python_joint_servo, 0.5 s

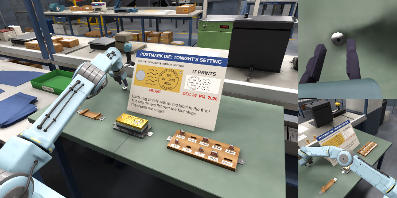R joints -4 69 41 40 -73 75 -159, 810 175 47, 35 -5 -93, -14 -99 0, 38. Torso joints 507. Base. Camera -10 -473 542, 74 45 -51, 49 -87 -6
arm.servo_j([-0.062, 1.204, 0.712, 0.704, -1.281, 1.303, -2.779])
arm.gripper.move(0.038)
torso.move(0.507)
base.move(0.000, 0.000, 0.000)

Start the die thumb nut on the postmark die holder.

arm.servo_j([-0.071, 1.216, 0.707, 0.686, -1.283, 1.295, -2.778])
